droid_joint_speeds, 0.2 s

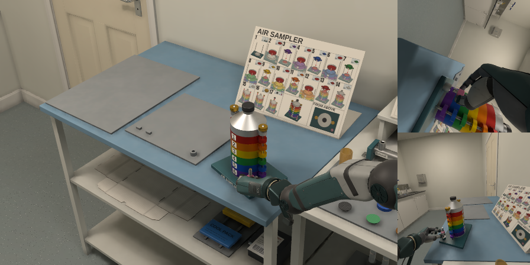R joints -104 71 65 -30 -74, -108 808 62, 39 84 -37, -90 44 4, 5, tips 15 33 124, 16 62 124, 7 44 63. Torso joints 670. Base. Camera -630 -339 1085, 26 79 -56, 94 -34 -6

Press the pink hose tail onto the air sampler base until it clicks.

[0.00, 0.00, 0.01, 0.00, 0.00, 1.00, 0.005, 0.000, -0.002, 0.000, 0.000, 0.000, 0.000, 0.000, 0.000, 0.000, 0.000, 0.000, 0.00]
